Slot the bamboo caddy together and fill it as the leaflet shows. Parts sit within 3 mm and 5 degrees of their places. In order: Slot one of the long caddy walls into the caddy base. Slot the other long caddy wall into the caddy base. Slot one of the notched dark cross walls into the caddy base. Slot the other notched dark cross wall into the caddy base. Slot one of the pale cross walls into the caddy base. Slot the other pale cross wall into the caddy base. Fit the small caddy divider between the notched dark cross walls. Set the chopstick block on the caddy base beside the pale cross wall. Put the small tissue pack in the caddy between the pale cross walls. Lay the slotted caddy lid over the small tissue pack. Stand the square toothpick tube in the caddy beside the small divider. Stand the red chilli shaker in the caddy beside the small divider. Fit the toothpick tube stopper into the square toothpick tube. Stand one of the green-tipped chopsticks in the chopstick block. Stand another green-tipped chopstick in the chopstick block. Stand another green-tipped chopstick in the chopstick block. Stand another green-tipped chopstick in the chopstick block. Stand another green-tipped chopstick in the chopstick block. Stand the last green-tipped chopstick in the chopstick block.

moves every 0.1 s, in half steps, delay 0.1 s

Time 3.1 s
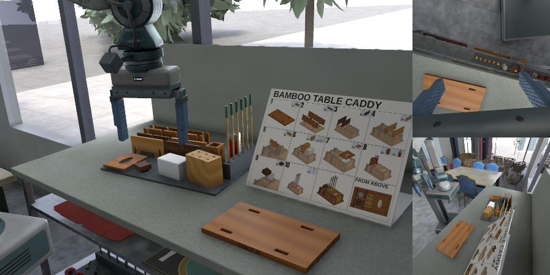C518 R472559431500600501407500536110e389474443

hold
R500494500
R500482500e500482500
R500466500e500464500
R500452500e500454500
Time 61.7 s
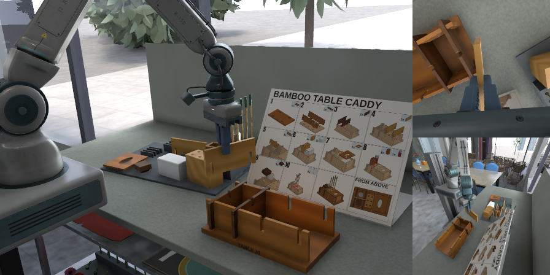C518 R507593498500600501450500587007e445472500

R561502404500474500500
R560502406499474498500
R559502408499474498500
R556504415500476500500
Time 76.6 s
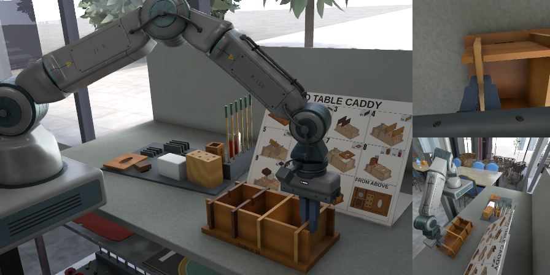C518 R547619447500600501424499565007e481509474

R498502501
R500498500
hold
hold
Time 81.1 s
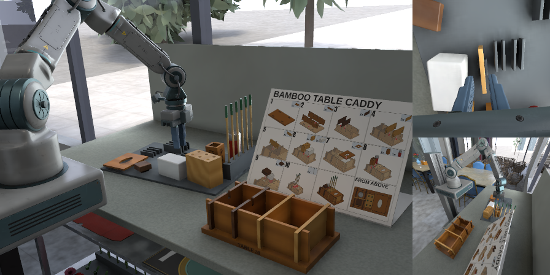C518 R470615579499600501555500583021e410497552

R506548499
R503546501
R503540501502500499500
R502534499
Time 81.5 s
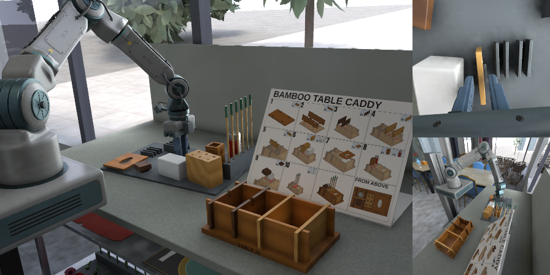C518 R471625579498600501555500584021e414503555

R500518500
R497506499
hold
R500500500500500500479
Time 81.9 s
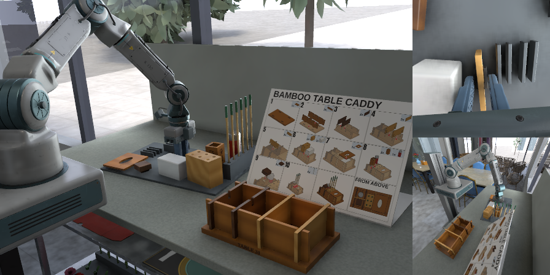C518 R471629579498600501555500584021e416505555

hold
hold
hold
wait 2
R500484500e488494500
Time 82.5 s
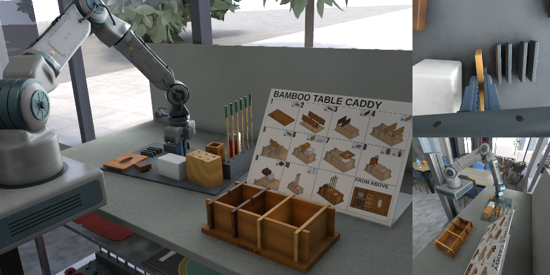C518 R471629579498600501555500584007e416505555

R500464500
R500444500
R501430497
R500416488
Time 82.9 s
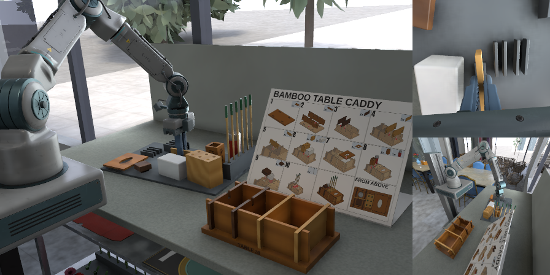C518 R471620579499600501555500584007e413502554

R497408476
R498428443500502500500
R498458412498504501500
R503484393498504501500
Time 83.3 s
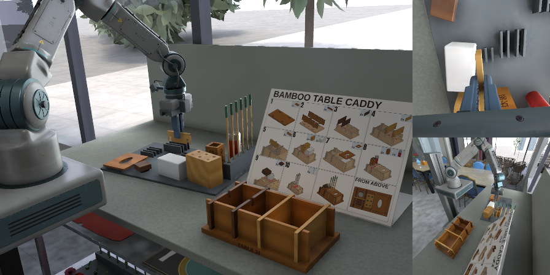C518 R470604570499600502555499583007e409489546

R511494391500504500500e519464463
R523498391500504500500
R531500393498504501500
R543500397498504501500
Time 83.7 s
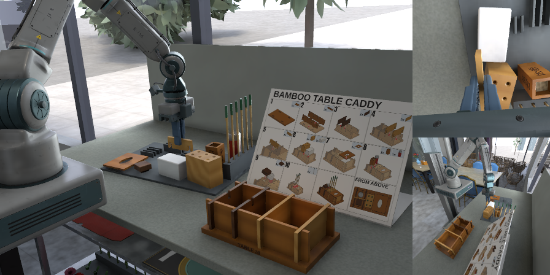C518 R474602547499600502558499582007e413480538

R551500402499504498500
R557500405499504498500
R560498406500504500500e557506475
R561498407500504500500e557510475
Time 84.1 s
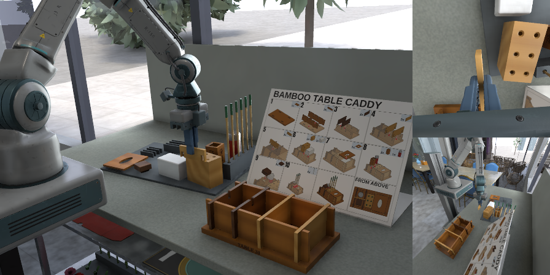C518 R485602526499600502560499580007e425478530

R561500407499504498500e559510469
R560498406497504499500
R560498406498504501500
R561498407500504500500
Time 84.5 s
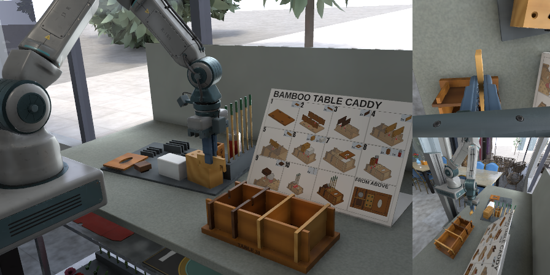C518 R498602506499600501562500578007e437480524

R559500408500504500500
R554502416499504498500
R547506427499504498500
R530518454
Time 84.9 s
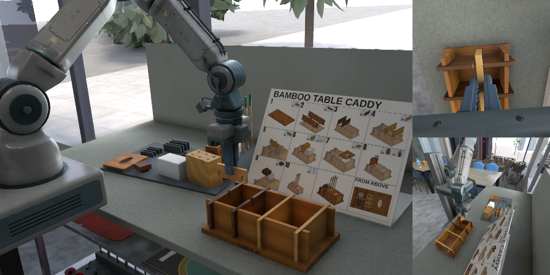C518 R510602487500600501565499576007e450484515

R513528478e527522495
R504520495e514516503
hold
hold
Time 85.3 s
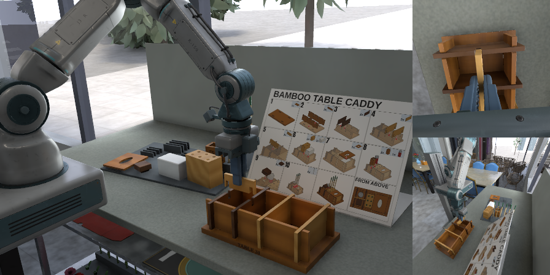C518 R513607483500600501565499576007e456488513

hold
R496512500500500500505
R496522500
R497524499
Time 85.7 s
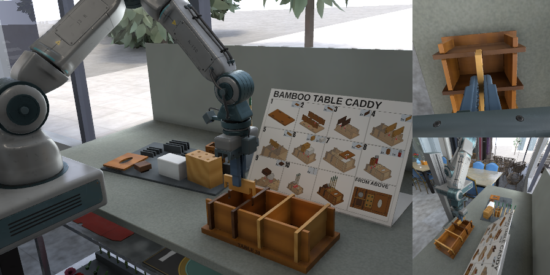C518 R512608483500600501565499576007e456488513

R499522498
R499524498501500502500
R500524500
R501524502
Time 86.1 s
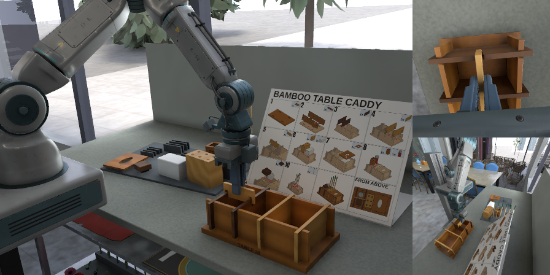C518 R512613482499600501565499576007e459491512

R498524501
R499524498
R500522500
R500514500
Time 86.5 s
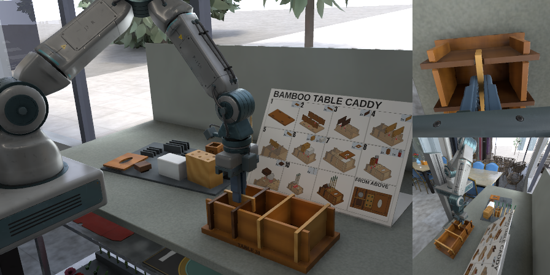C518 R512618483499600502565499576007e462494512

hold
hold
R500504500500500500511
R500500500
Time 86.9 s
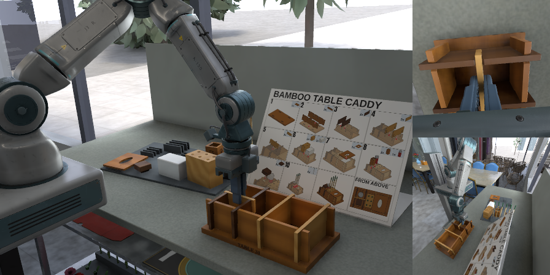C518 R512618483500600502565499576008e462494512

hold
hold
hold
hold
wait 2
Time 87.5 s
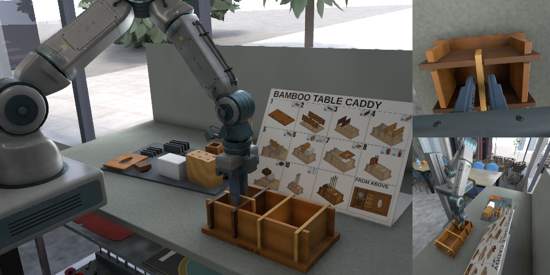C518 R512619483499600502565499576018e462494512

R500480500
R498458504
R484446519
R465448540500502500500
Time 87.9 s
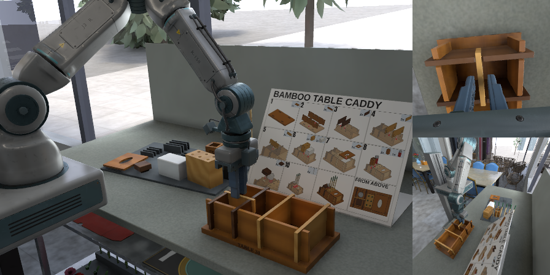C518 R512613483500600502565499576018e460491512

R448458562500504500500e434460538
R439468577500506500500
R436474588
R440474590500504500503
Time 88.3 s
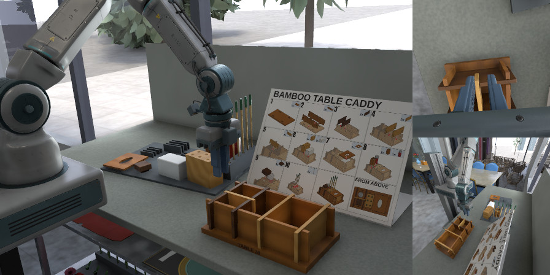C518 R501604497500600502568499574018e447483518

R448474592500506500500
R454474598499506503515
R463474602499504503500
R469474603500504500515
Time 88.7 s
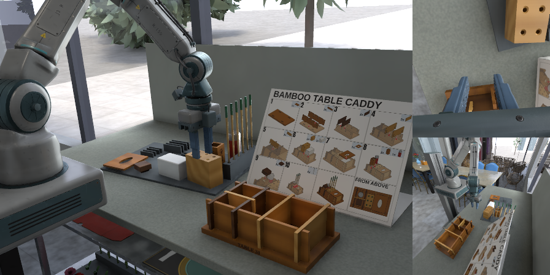C518 R490599517499600501570500571036e431478526

R477474605500504500500e443506537
R484478605500506500516e451514539
R490492607501506502500e465524540
R492510598
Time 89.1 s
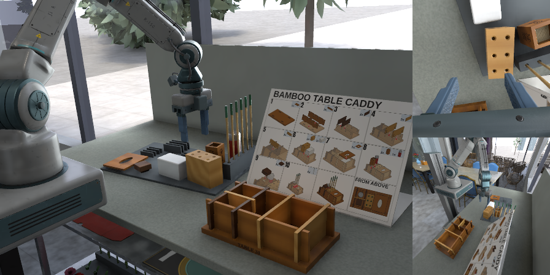C518 R485594540499600501573500569067e419479534

R496542568500502500500
R499566533
R501564509
R500546500
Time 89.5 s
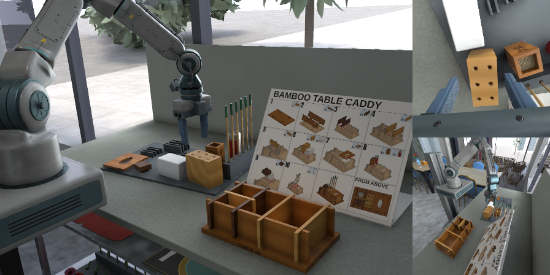C518 R484603552498600500574501567067e418487542

R499524498
hold
hold
hold
hold
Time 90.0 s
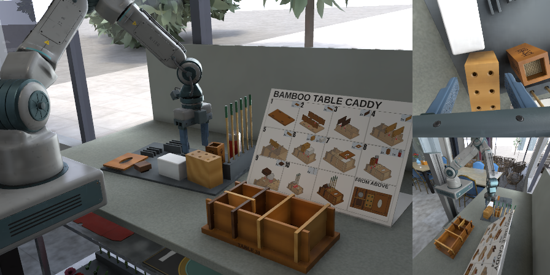C518 R484608552499600501574500567067e420490544

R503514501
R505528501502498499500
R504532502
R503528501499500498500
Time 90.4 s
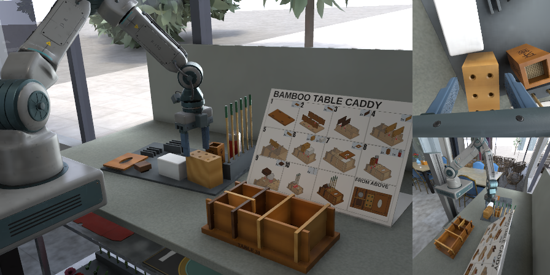C518 R485612552499600502573500568067e422491544

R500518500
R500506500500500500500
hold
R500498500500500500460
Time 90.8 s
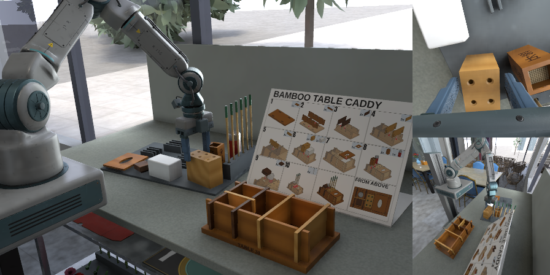C518 R485615552499600501573500568067e423494545

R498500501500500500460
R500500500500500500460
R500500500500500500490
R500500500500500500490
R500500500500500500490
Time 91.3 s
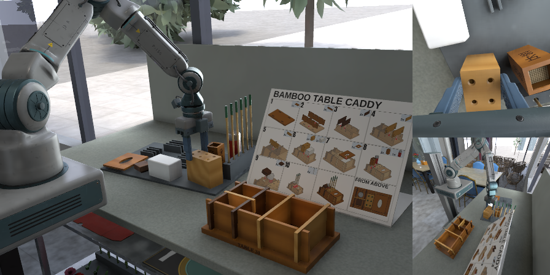C518 R485615552500600501573499568053e423493545

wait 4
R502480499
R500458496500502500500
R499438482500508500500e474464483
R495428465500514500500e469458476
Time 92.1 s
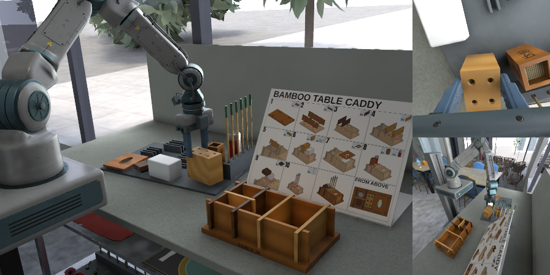C518 R485611552499600501574500568053e422491544

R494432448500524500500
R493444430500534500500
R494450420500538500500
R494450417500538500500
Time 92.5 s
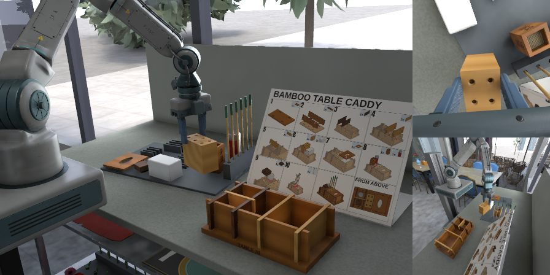C518 R484597542499600502584500554053e417482538

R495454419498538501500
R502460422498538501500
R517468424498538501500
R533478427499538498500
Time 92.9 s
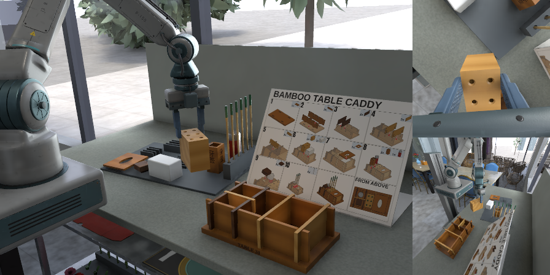C518 R483588525499600502596500528053e415475530

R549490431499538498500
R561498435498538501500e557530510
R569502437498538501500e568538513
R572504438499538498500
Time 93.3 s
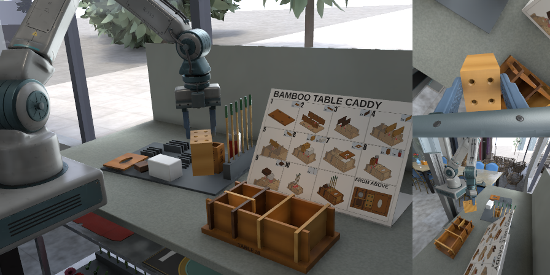C518 R493585509499600502600501500053e423477529

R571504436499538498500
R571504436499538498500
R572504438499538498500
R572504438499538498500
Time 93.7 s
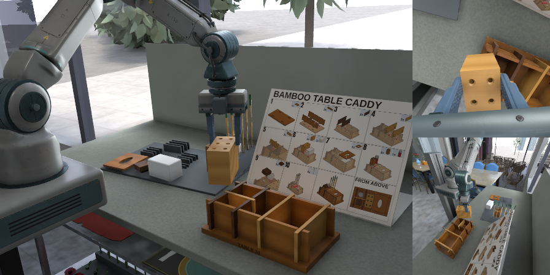C518 R508586496500600502596501472053e439485528

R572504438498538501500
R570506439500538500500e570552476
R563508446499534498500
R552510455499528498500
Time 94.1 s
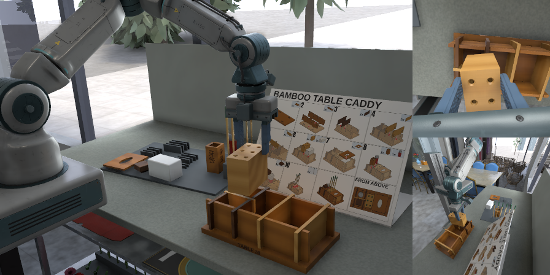C518 R524588483500600502584501446053e454495524

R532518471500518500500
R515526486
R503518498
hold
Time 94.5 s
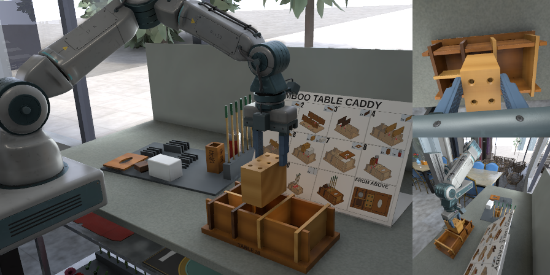C518 R531593476500600502576501435053e462501520

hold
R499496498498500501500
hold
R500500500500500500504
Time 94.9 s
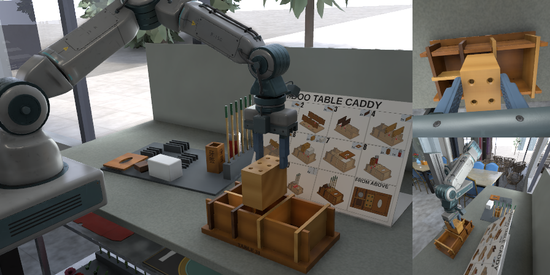C518 R531593476500600501576501435053e463502520

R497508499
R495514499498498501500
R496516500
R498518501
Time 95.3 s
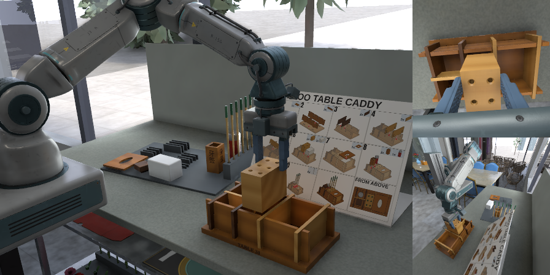C518 R531595476500600501576501435053e463502520

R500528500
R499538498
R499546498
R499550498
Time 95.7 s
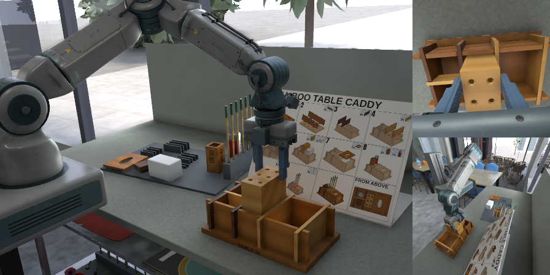C518 R531601476500600501576501435053e465505520

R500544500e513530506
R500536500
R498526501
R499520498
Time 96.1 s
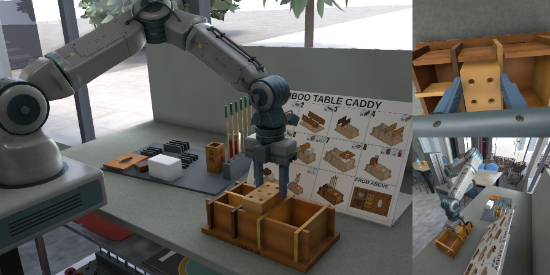C518 R531611476500600501576501435053e468511520

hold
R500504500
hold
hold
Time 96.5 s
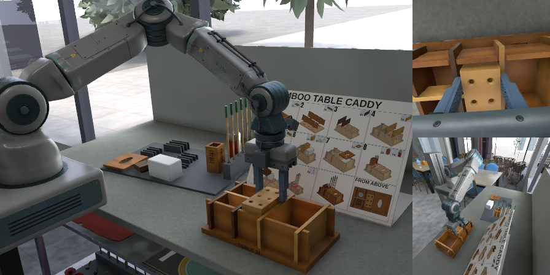C518 R531613476500600501576501435053e468512520

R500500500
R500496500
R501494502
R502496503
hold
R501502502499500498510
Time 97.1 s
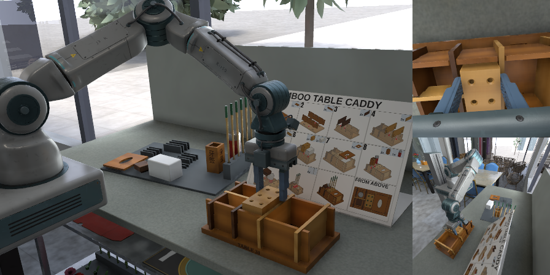C518 R531613476500600501576501435053e468512520

R500502500499500498508
hold
hold
hold
hold
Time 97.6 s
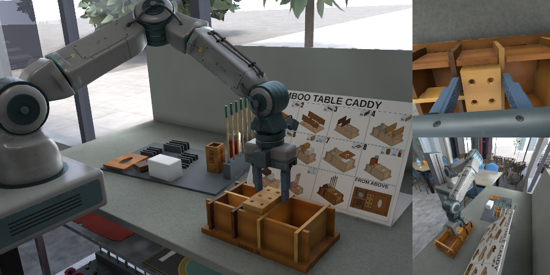C518 R531614476501600501576500435061e468512521

R498478501
R495460503500498500500
R476458519500488500500
R456472536501478502500
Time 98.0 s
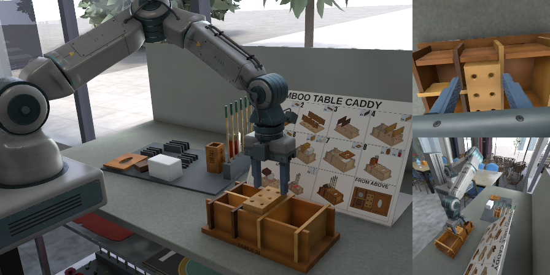C518 R530608477501600500577500436061e466509521

R439486553501468502500
R428498560500462500500e441462538
R424504564500460500500
R425504566498460501500
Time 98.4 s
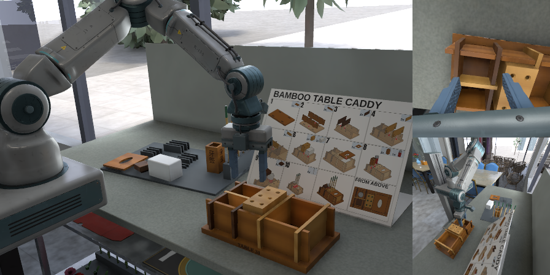C518 R517606488501600501590500457061e456500527

R428504567498460501500
R431504567501462502500
R433504571501462502500
R437504573500460500500e442476523
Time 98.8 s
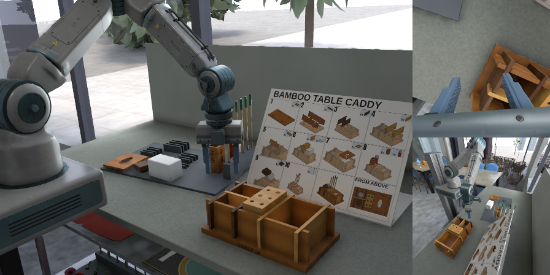C518 R502607503500600501599500485061e443492532

R439504574500460500500
R442504577501462502503
R444504578499462503500
R448504580500462500505
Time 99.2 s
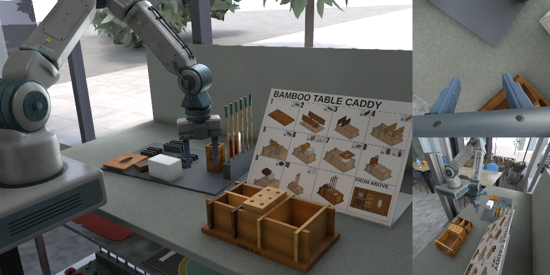C518 R489608519500600501599500514061e431487537

R447504583500460500500
R452504583500460500507
R456504585501460502500e451502520
R457504587501462502500
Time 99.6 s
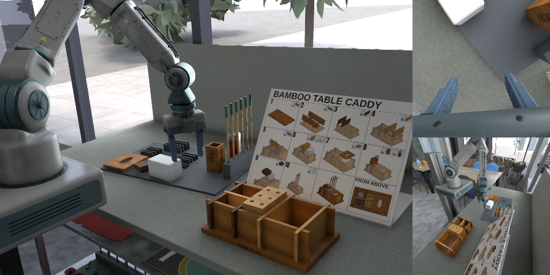C518 R478608537500600501591500542068e420485540

R459504590500462500500
R460504589500462500504
R465506582500464500500
R470512567500468500500
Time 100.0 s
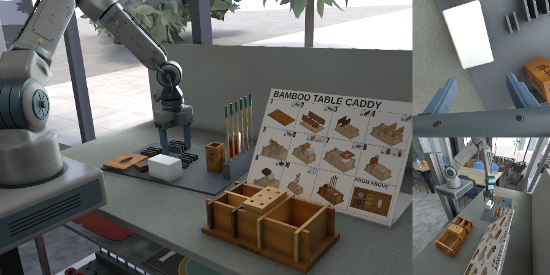C518 R469609556499600500575500566072e410486544

R481522542500480500500
R491528520
R497520507
hold
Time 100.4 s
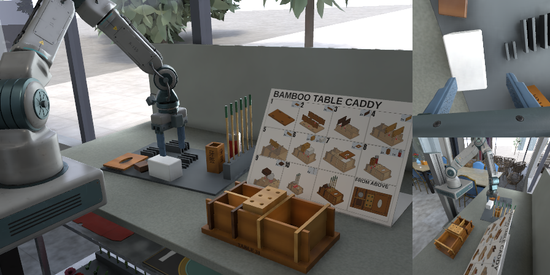C518 R465614563499600500567501575072e408490547

hold
hold
hold
R485506498501498502500
R469512495503496501500
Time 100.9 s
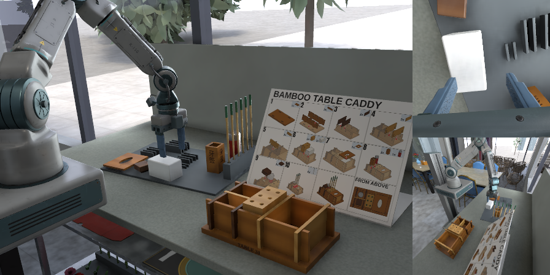C518 R465614563499600500567500574072e408490548

R465520496
R470526497500498500500
R483530499
R495528499
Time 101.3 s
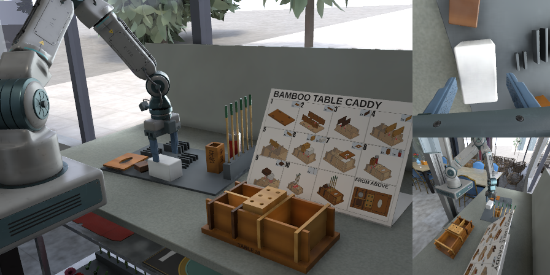C518 R459618563499600501565500576072e407490548

R500516500
hold
R500500500
R499500498500500500497
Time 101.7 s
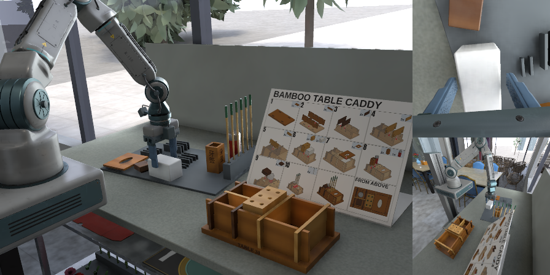C518 R458622563499600501565500576072e409492549

hold
R500500500500500500497
hold
R500500500500500500497
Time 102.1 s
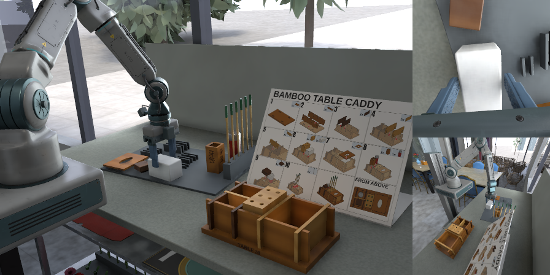C518 R458622563499600501565500576066e409492549

hold
R500500500500500500497
hold
R500500500500500500497
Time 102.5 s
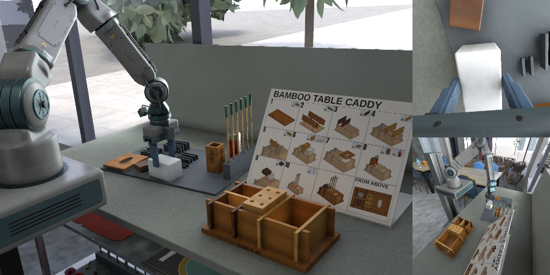C518 R458622563499600501565500576060e409492549

hold
R500500500500500500497
hold
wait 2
R502480496
